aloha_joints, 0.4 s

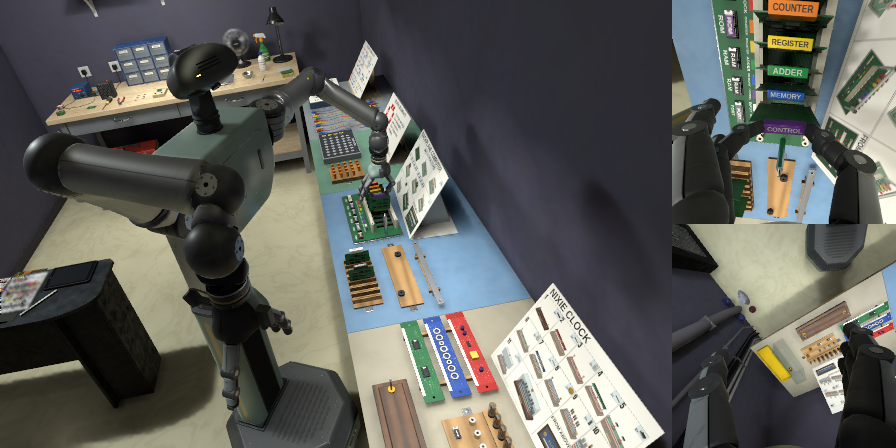R joints -7 139 1 93 -77 48 13, 429 -523 585, 0 0 -100, 0 100 0, 126, tips 0 -75 145, 23 74 147, 0 74 147, -23 74 147. L joints 74 94 -111 91 -57 2 -65, 277 622 139, -6 -3 -100, 88 46 -7, 44, tips 0 33 144, 23 -78 145, 0 -29 146, -23 -77 145. Torso joints 936. Base. Camera 789 -895 1188, -35 73 -59, 93 34 -13
[1.293, 1.636, -1.941, 1.587, -0.986, 0.035, -1.142, 0.35, 0.000, 0.033, 0.144, 0.023, -0.078, 0.145, 0.000, -0.029, 0.146, -0.023, -0.077, 0.145, -0.118, 2.427, 0.024, 1.631, -1.350, 0.838, 0.224, 1.00, 0.000, -0.075, 0.145, 0.023, 0.074, 0.147, 0.000, 0.074, 0.147, -0.023, 0.074, 0.147, 0.936, 0.000, 0.000, 0.000]

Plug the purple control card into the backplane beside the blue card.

[1.262, 1.658, -1.971, 1.625, -0.875, 0.004, -1.133, 0.23, 0.000, 0.014, 0.139, 0.023, -0.077, 0.145, 0.000, 0.001, 0.135, -0.023, -0.078, 0.145, -0.114, 2.426, 0.023, 1.634, -1.351, 0.837, 0.224, 1.00, 0.000, -0.075, 0.145, 0.023, 0.074, 0.147, 0.000, 0.074, 0.147, -0.023, 0.074, 0.147, 0.936, 0.000, 0.000, 0.000]
